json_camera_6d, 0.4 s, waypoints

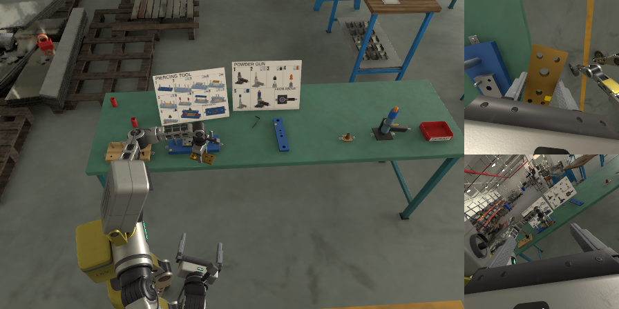R -97 280 1071, 4 -65 76, 93 31 22, 110. L -156 10 1768, 1 62 79, -34 74 -58, 56. Base. Camera 1518, -1 -61 -79
{"right": {"position": [-0.097, 0.280, 1.071], "rotation": [0.372, -0.697, -0.613, 0.928, 0.305, 0.215], "gripper": 0.110}, "left": {"position": [-0.156, 0.010, 1.768], "rotation": [0.940, 0.261, -0.221, -0.342, 0.741, -0.578], "gripper": 0.056}, "base": [0.000, 0.000, 0.000]}

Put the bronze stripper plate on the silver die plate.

{"right": {"position": [-0.098, 0.281, 1.071], "rotation": [0.371, -0.697, -0.613, 0.928, 0.305, 0.215], "gripper": 0.110}, "left": {"position": [-0.222, -0.082, 1.855], "rotation": [0.999, -0.048, 0.021, 0.050, 0.785, -0.618], "gripper": 0.046}, "base": [0.000, 0.000, 0.000]}
